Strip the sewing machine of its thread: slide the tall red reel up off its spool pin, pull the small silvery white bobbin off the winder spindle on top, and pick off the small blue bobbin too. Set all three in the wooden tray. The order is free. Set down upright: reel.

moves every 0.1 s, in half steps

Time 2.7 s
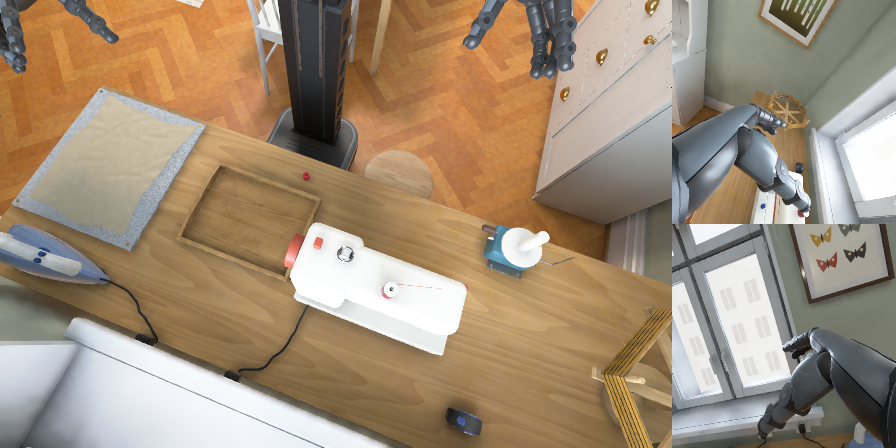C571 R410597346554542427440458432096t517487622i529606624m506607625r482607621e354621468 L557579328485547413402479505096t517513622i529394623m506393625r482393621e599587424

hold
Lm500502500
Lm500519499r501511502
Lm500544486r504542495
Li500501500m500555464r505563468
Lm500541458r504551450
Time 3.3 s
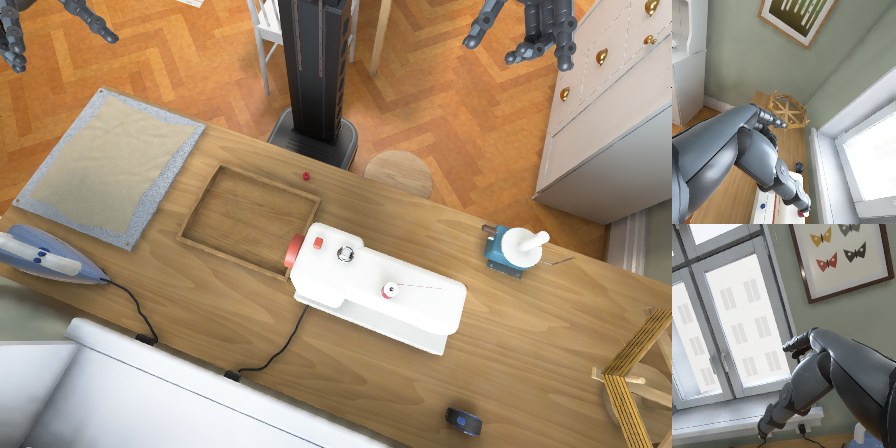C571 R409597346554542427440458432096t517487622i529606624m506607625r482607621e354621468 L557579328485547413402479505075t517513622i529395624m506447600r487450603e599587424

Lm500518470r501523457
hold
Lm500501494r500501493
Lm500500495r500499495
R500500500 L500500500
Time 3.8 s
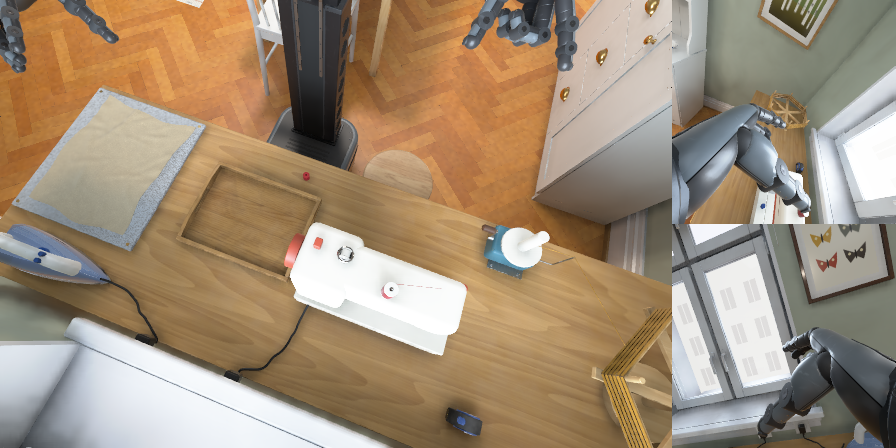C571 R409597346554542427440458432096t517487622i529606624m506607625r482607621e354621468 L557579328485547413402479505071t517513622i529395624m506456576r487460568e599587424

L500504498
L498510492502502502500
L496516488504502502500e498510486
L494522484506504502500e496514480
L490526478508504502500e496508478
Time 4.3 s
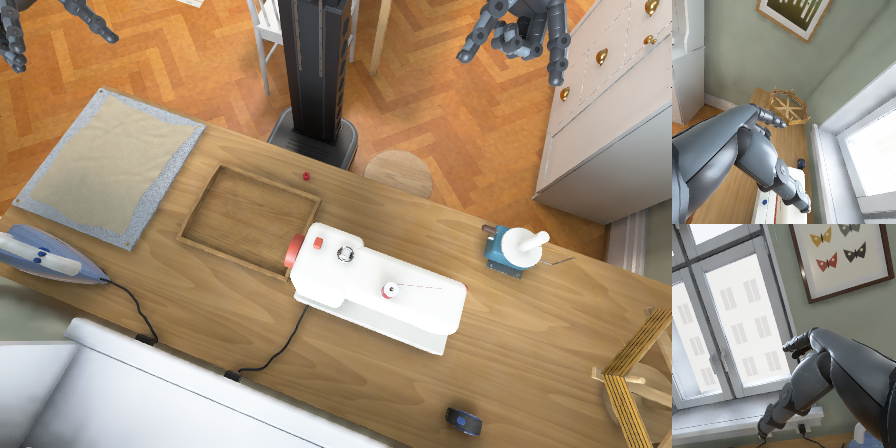C571 R410597346554542427440458432096t517487622i529606624m506607625r482607621e354622468 L555583325482550415403477506071t517513622i529395624m506456575r487460567e599588422

L488532474510506502500e496510476
L486536472510506502500e496512476
L484540470510506502500e494514472
L482542468512508500500e492512468
L478544466512508500500e490508466
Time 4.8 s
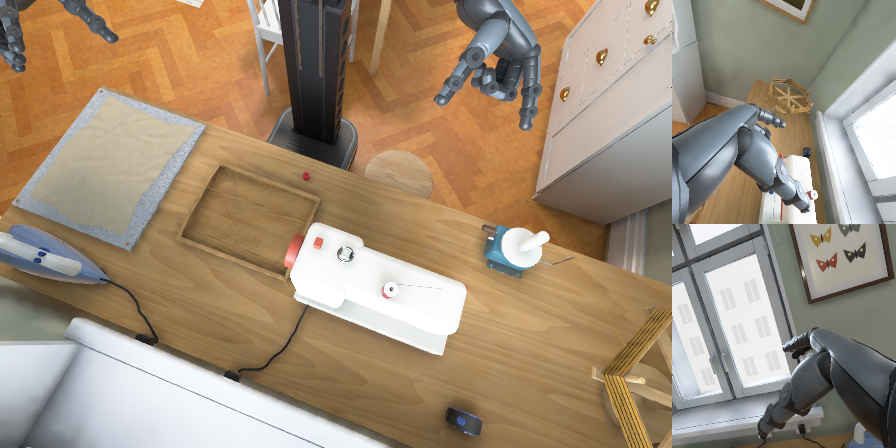C571 R409597346554542427440458432096t517487622i529606624m506607625r482607621e354621468 L551594317477558422404475510071t517513622i529395624m506456575r487460567e597591414

L478546466512508498500e488508464
L478546466512508496500e486508462
L478542466512508496500e486502464
L480542468512508496500e484500464
L482540472512506494500e486498468
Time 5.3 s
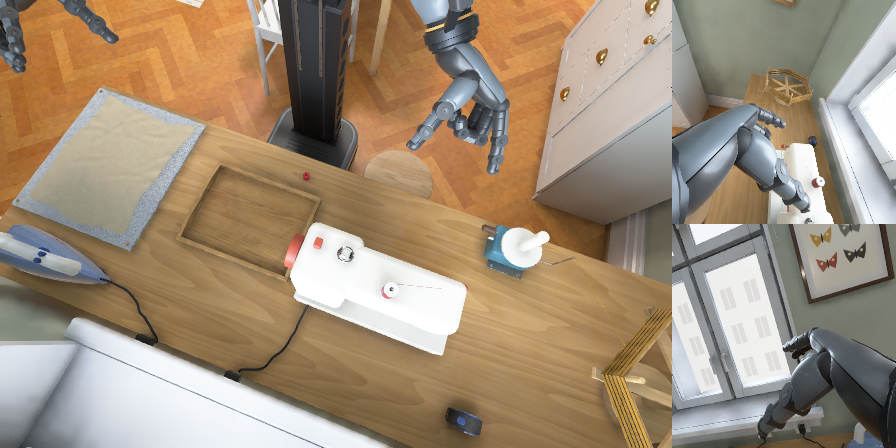C571 R409597346554542427440458432096t517487622i529606624m506607625r482607621e354621468 L545605309475567430404477513071t517513622i529395624m506456575r487460567e593592405

L486536474510506492500e486498470
L488532474510506492500e488498474
L492530476510504492500
L496526480508502492500
L498522482506502494500e492492486
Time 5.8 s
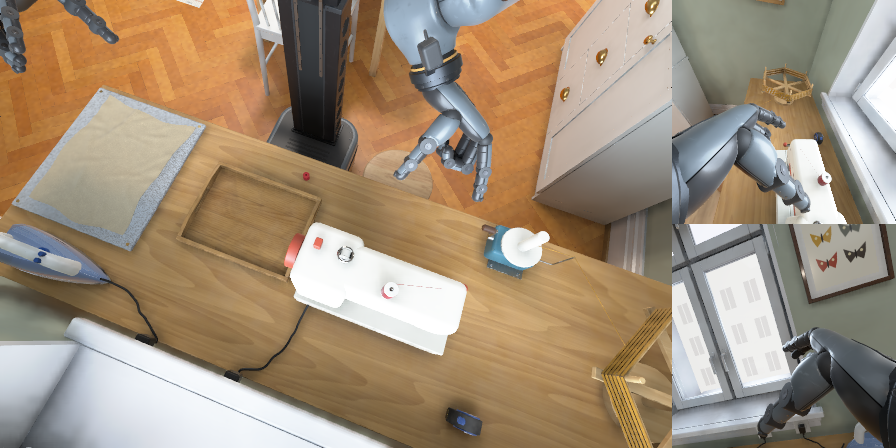C571 R409597346554542427440458432096t517487622i529606624m506607625r482607621e354621468 L543614302478576438402484515071t517513622i529395624m506456575r487460567e590590398

L500520486506502494500e492490488
L502514488504502494500e494488492
L502510490502502494500e496492494
L502508494502500496500e496494494
L502504496502500498500
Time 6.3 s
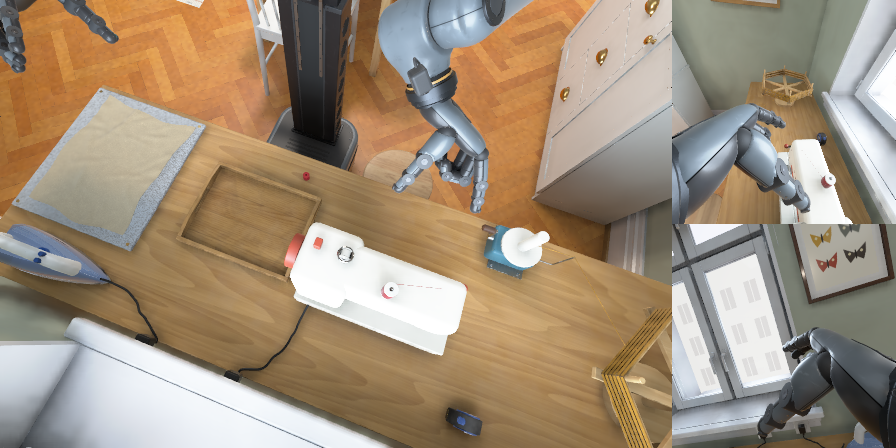C571 R409597346554542427440458432096t517487622i529606624m506607625r482607621e354621468 L543618300481579441402488515071t517513622i529395624m506456575r487460567e588588395

hold
L500500500
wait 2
L496512492502500500500t500497501i499508502
L492524482504502498500t500492502i499514502
L490528478506502498500t500488502i499515501
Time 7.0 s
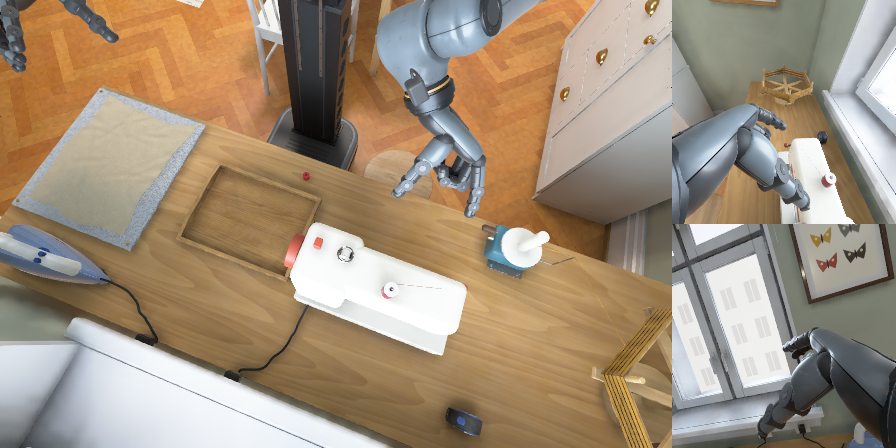C571 R409597346554542427440458432096t517487622i529606624m506607625r482607621e354621468 L542620298481580443402489516064t517510623i528403625m506456575r487460567e587591393

L490528478506502498500t500490501i499511500
L490528480504502498500t500489500i499510500
L490528480504502498500t500491500i499511500
L492528480504502498500t500490500i499510500
L492528480504502498500t500490500i500504500
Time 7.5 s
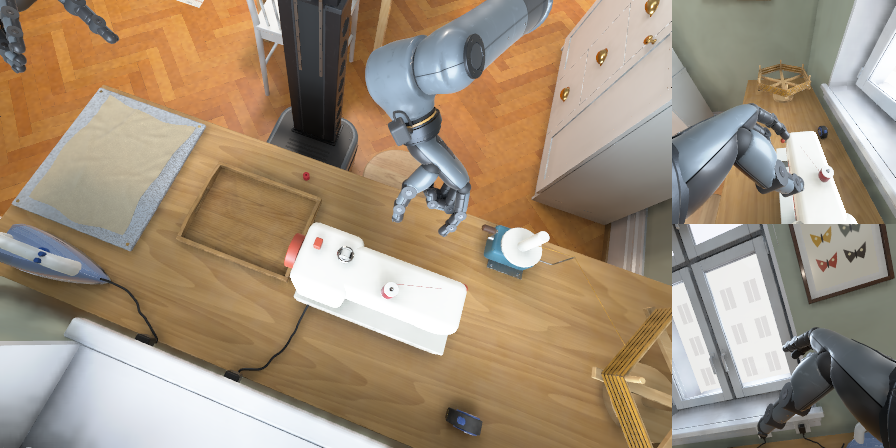C571 R409597346554542427440458432096t517487622i529606624m506607625r482607621e354621468 L540627293482583447402489517040t517494624i527420625m506456575r487460567e583598387

L490528478504502500500t500491500i500502500
L490528478504502500500t500501500i500505499
L490528480506502498500t500492499i499515497m500500498r500500498
L490526480504502498500t500499500i500499500m500500499r500501500
L492526480504502498500t500500499i501496501m500500501r500500501
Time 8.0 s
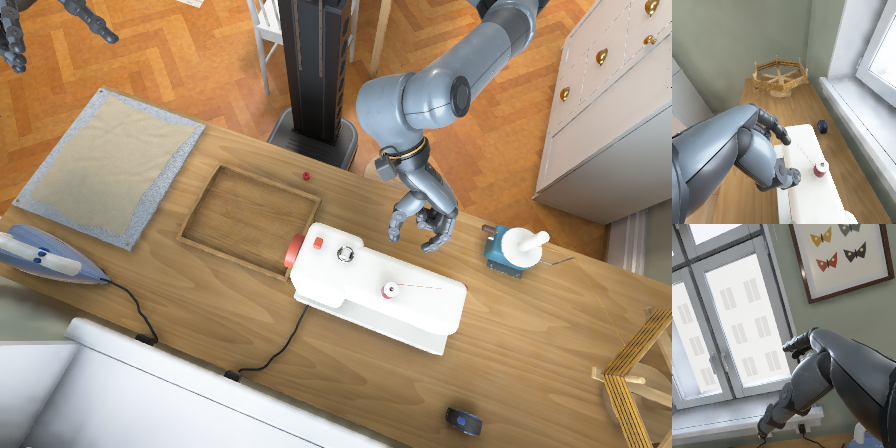C571 R409597346554542427440458432096t517487622i529606624m506607625r482607621e354621468 L537636287482586451402490519023t517483624i525432624m506456574r487460566e578603382

L492524484504502498500t500501500i501492501m500500501r500500501
L496514490t500499500
hold
hold
L500500502
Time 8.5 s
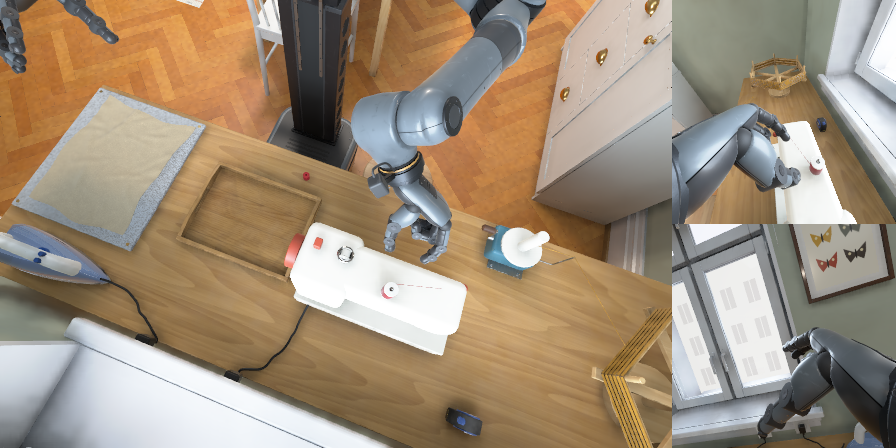C571 R409597346554542427440458432096t517487622i529606624m506607625r482607621e354621468 L536639284482587453402491519027t517484624i526424625m506456575r487460567e576605380

L498502500
L496516488
L492532476
L490548466
L488556462t500497500i500502500
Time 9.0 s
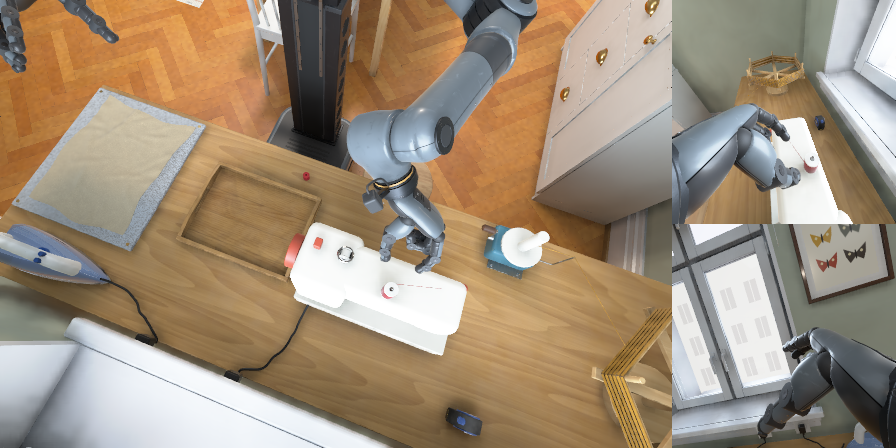C571 R409597346554542427440458432096t517487622i529606624m506607625r482607621e354621468 L535644281482587453402490519027t517484624i526424625m506456575r487460567e573608377

L488554464t500494500i500505500
L488546468
L492536476t500495500i500505500
L494524482t500496500i500504500
L498512492t500496500i500504500
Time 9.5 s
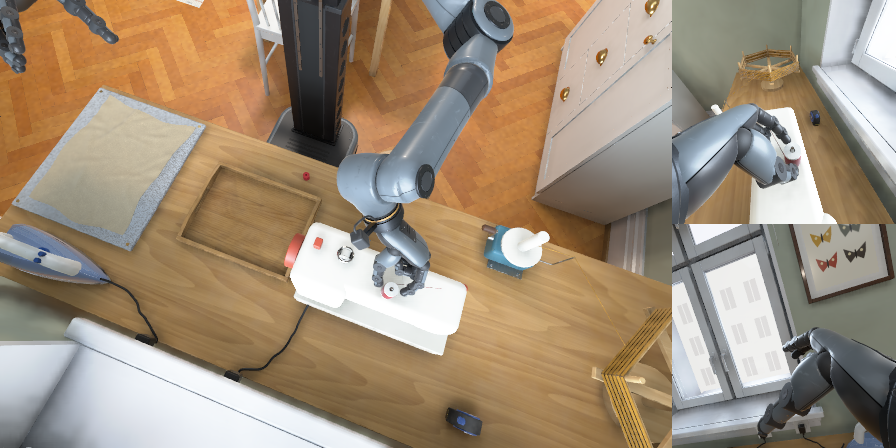C571 R409597346554542427440458432096t517487622i529606624m506607625r482607621e354621468 L532657272482587453402490519017t517477624i526430625m506456575r487460567e566613373

Lt500496500i500504500
Lt500495500i500504500
L500500500t500495500i500504500
Lt500500499i500501500
Lt500497499i500504499m500500499r500500499
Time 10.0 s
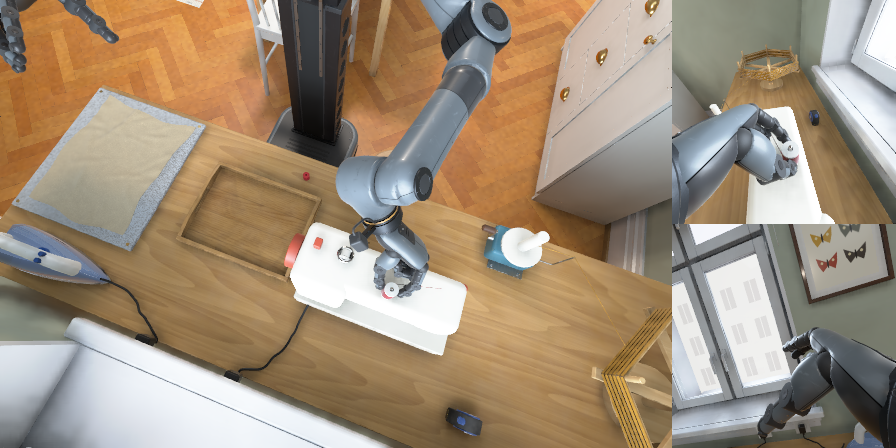C571 R409597346554542427440458432096t517487622i529606624m506607625r482607621e354621468 L532657272482586453402491519011t517473624i525434625m506456575r487460567e565614373

Lt500493498i499508498m500500497r500500497
Lt501490498i499509497
Lt501490498i499509498m500500497r500500497
L500498500t502490498m500500497r500500497
L500484500i499509498m500500497r500500497
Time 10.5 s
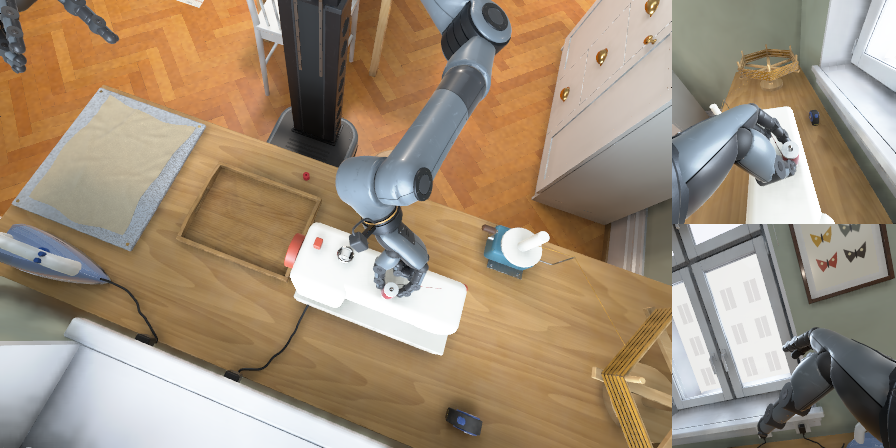C571 R409597346554542427440458432096t517487622i529606624m506607625r482607621e354621468 L532657272482586453402491519009t516471623i525436625m506456571r487460563e565614373

L500468500t502490498i499510497m500500497r500500497
L500450500m500500497r500500497e502488498
L500438502m500500497
L494432504m500500497r500499498
L482436508
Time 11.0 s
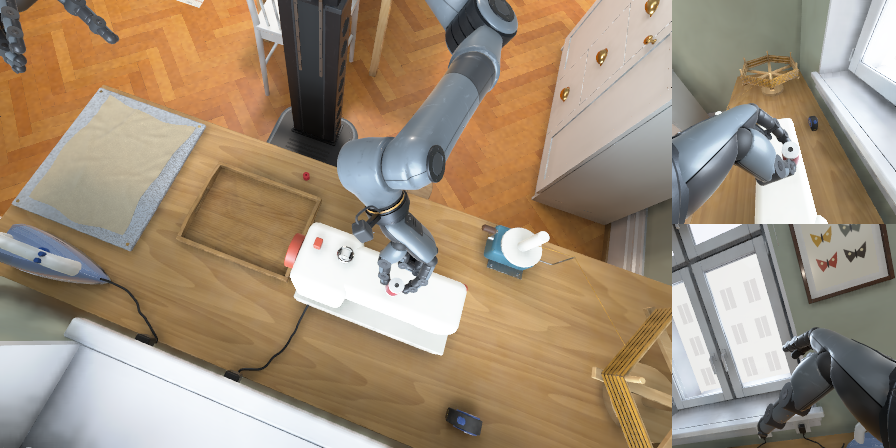C571 R410597346554542427440458432096t517487622i529606624m506607625r482607621e354621468 L531644272482586453402490519009t516471624i525436625m506456566r487460559e566609372

L458460516502506500500m500499498r500499498
L434486524500510500500
L414508531500514500500
L404520535500518500500t503490498m500500499r500498499e484502490
L402530537500520500500
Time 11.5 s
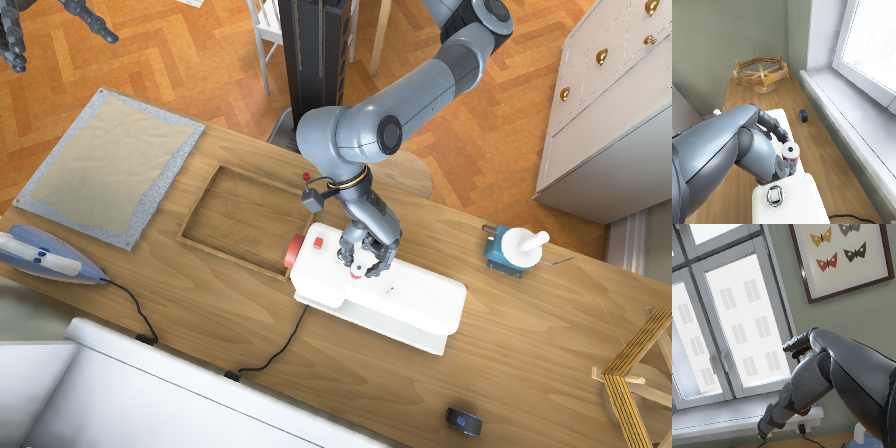C571 R409597346554542427440458432096t517487622i529606624m506607625r482607621e354621468 L516640278478587455404490527009t516471624i525436625m506455564r487458557e563608370

L404534539500520500500
L406538541500520500500
L408544543500520500500
L412548545502520502500
L414552547502520502500
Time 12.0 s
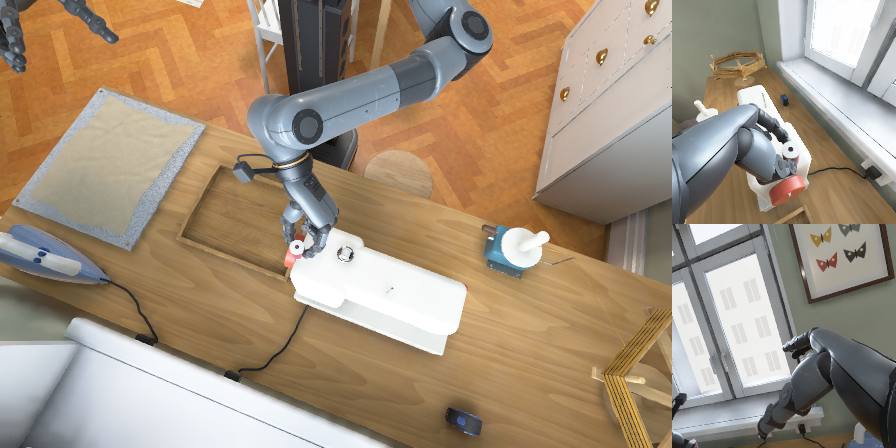C571 R409597346554542427440458432096t517487622i529606624m506607625r482607621e354621468 L490651289471587459411491545009t517471624i525436625m506455563r486457556e556614367

L418558547500520500500
L422562548500520500500e472520494
L430568550500518500500e474520496
L434572550500520500500
L440578552500520502500
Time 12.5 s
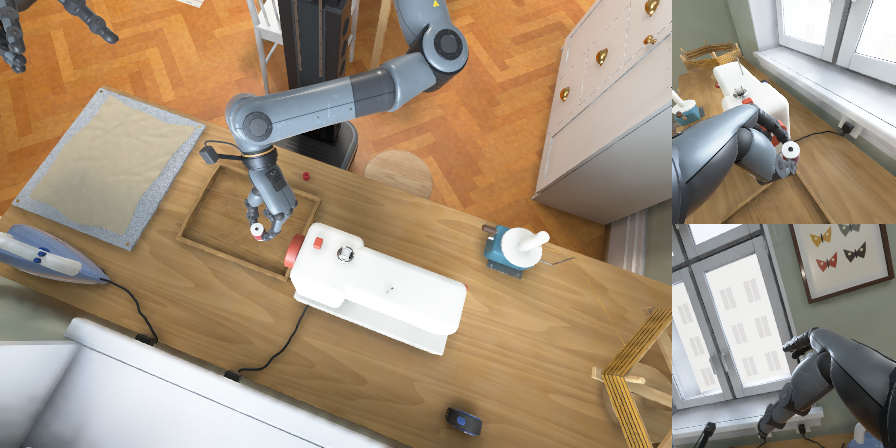C571 R409597346554542427440458432096t517487622i529606624m506607625r482607621e354621468 L467670304463587466422491562009t517471624i525436625m506455563r486457556e548620366

L446580552500520502500e478518500
L454584552500520500500e478516500
L456584552500520500500e476516500
L458586552500520500500e472514498
L458586550500520500500e466506494
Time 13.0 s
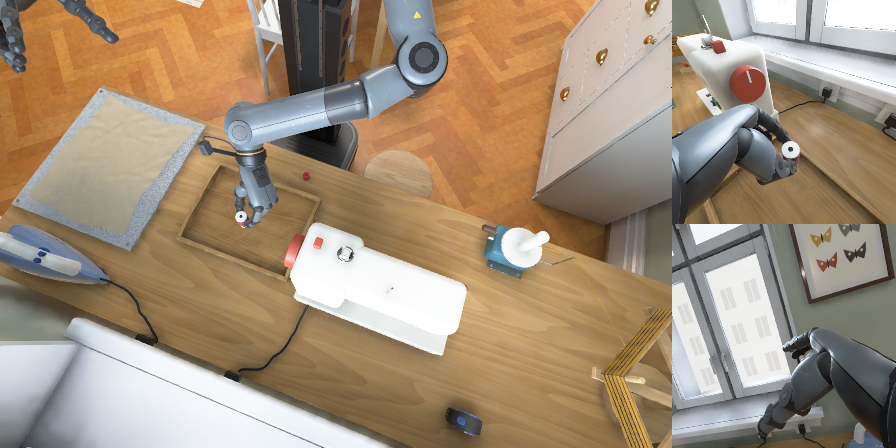C571 R409597346554542427440458432096t517487622i529606624m506607625r482607621e354621468 L455690317458587473433491574009t517471624i525436625m506455563r486457556e541625366

L460588550500520500500e460506494
L464590546500518500500e456512498
L470586536500512500500e452514500
L480580528e448510500
L488566516e454506500
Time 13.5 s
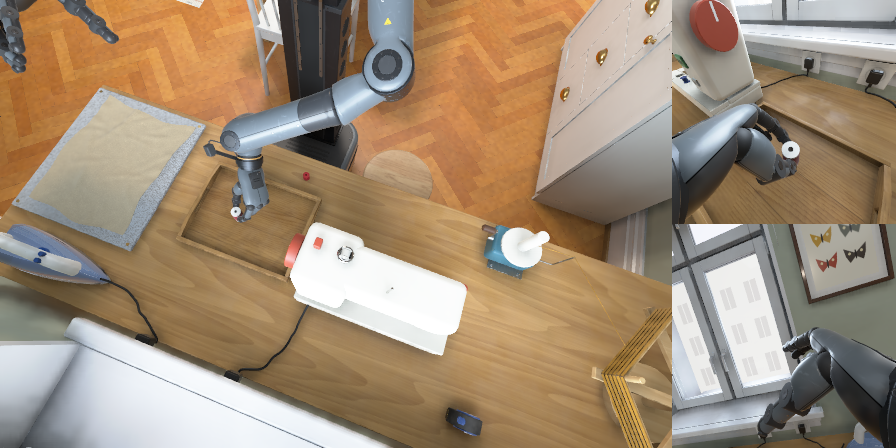C571 R409597346554542427440458432096t517487622i529606624m506607625r482607621e354621468 L445716329454587479445491583009t517471624i525436625m506455563r486457556e529628366

L494554508e462506502
L498540504e472502502
L500526502e480498500
L502512500e492500500
hold
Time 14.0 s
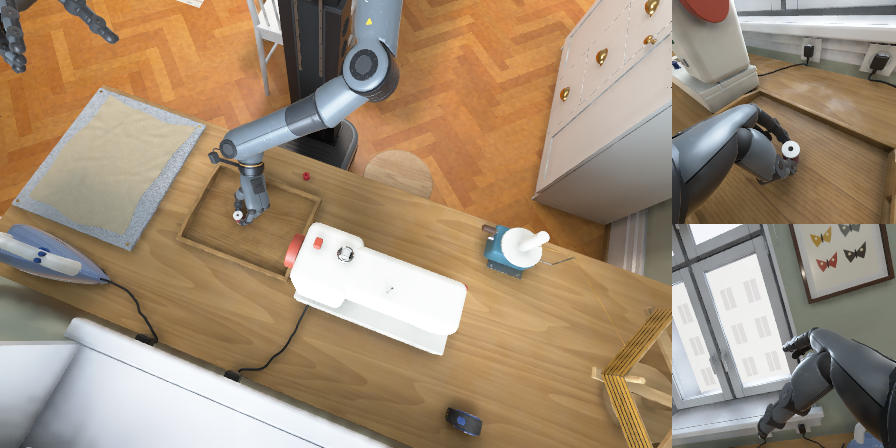C571 R409597346554542427440458432096t517487622i529606624m506607625r482607621e354621468 L444725330454586479445491583009t517471624i525436625m506455563r486457556e522629366

L502504500502500500500
hold
hold
L500500500t501492498i499508498
L498498498t501497499i500503499e490490496
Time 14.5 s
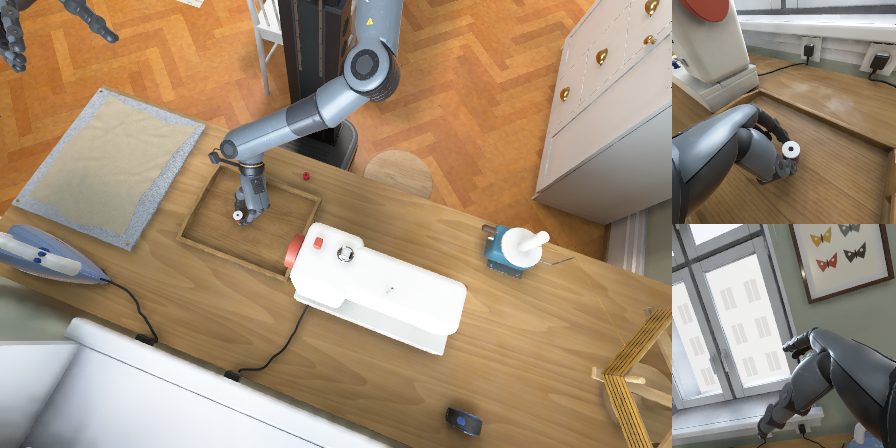C571 R409597346554542427440458432096t517487622i529606624m506607625r482607621e354621468 L444725330454586479445490583010t517472624i525436625m506455563r486457556e522629366

Lt500501500i500499500e486486494
L500496500t500501500i500499500
L504482502t500502500i500498500
L506466502t500502500i500498500
L512450502t500506500i500495500m500500502r500501502
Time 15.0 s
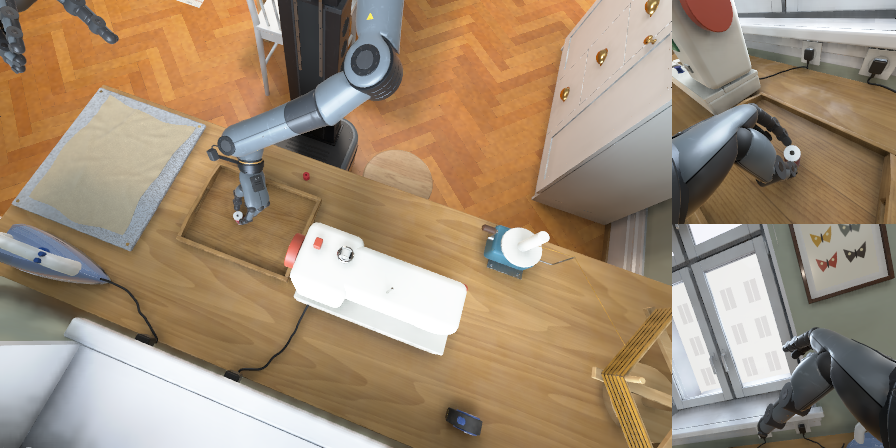C571 R409597346554542427440458432096t517487622i529606624m506607625r482607621e354621468 L445720330454587480445490583014t517475624i525433625m506455563r486457556e522625364

L516438502t500502500i500498500m500501505r500501505
L524422496500496500500t500505500i500495500m500500506r500501505
L534414490500488500500m500500506r500501505e540442484
L542408484500482500500m500500506r500501505e536436486
L546406480502476498500m500501505r500501504e540444492
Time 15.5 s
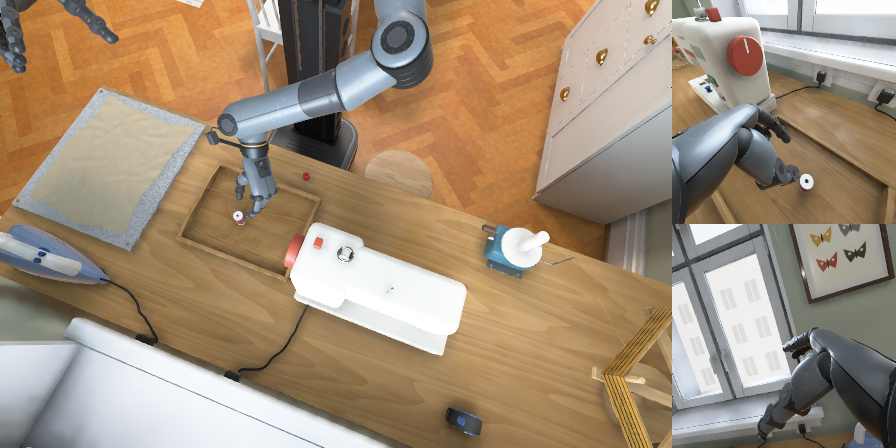C571 R409597346554542427440458432096t517487622i529606624m506607625r482607621e354621468 L454698328456586475437491577022t517480624i526427625m506456572r487459564e532611360

L550404478502474498500r500501503e544450498
L552406478502474500500r500501502e542450502
L556410476500474500500
L558414472500474498500
L562418470502474498500
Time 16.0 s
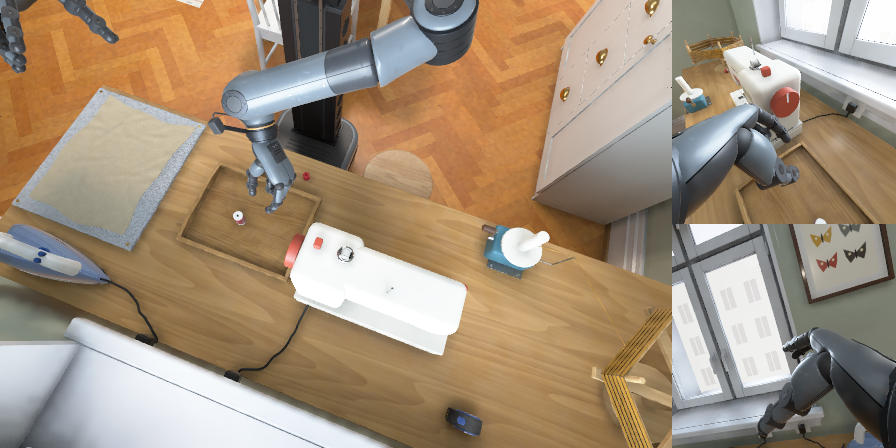C571 R409597346554542427440458432096t517487622i529606624m506607625r482607621e354621468 L468674321464587466420490559022t517480624i526427625m506457574r487460567e544597360

L566420468502472500500
L572424466500472500500
L578430464500474498500
L582438461502474498500
L584448459502474498500
